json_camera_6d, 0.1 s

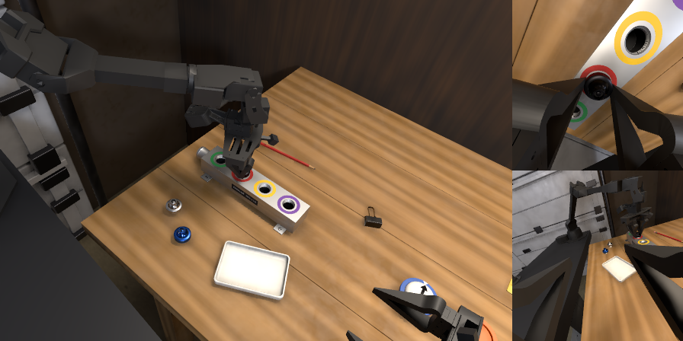R 133 173 420, -78 -45 44, 63 -52 58, 66. L -30 -4 745, -11 67 74, -22 70 -67, 31. Camera 610, 9 -66 -74
{"right": {"position": [0.133, 0.173, 0.420], "rotation": [0.028, -0.727, -0.686, 0.627, -0.522, 0.579], "gripper": 0.066}, "left": {"position": [-0.030, -0.004, 0.745], "rotation": [0.969, 0.238, -0.074, -0.224, 0.705, -0.673], "gripper": 0.031}}

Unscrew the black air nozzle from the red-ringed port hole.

{"right": {"position": [0.133, 0.173, 0.420], "rotation": [0.028, -0.728, -0.685, 0.627, -0.521, 0.579], "gripper": 0.066}, "left": {"position": [-0.031, -0.004, 0.743], "rotation": [0.993, 0.105, 0.054, -0.041, 0.735, -0.676], "gripper": 0.049}}
